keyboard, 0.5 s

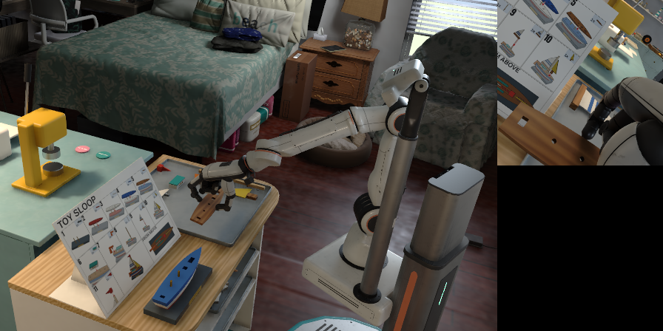R -51 966 1464, -18 98 2, -94 -18 30, 31, tips 23 31 158, 23 101 157, 9 64 89, -14 61 80, -31 60 72. Base. Camera 1070, 4 48 88, 100 -9 0

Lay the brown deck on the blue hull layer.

> a17 r56 s95 k2 e1 j6 x15
